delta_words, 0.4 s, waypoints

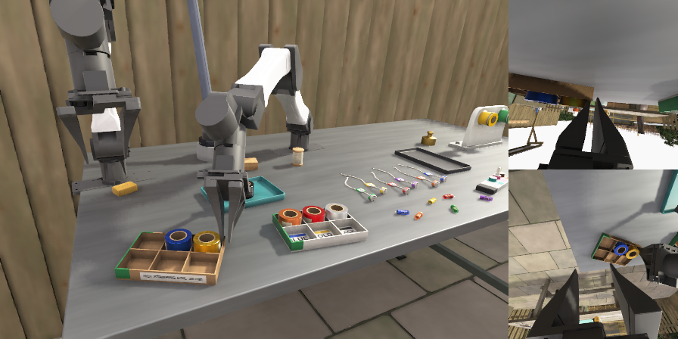R -241 172 492, 16 95 -28, 87 0 49, 55. L -43 311 469, -2 69 -72, 100 -2 -5, 10. Camera 335, 1 37 93, 100 -2 0

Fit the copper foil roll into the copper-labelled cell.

R right 0 tipaway 0 L right 5 up 10 away 11 tipaway 2 tipright 1
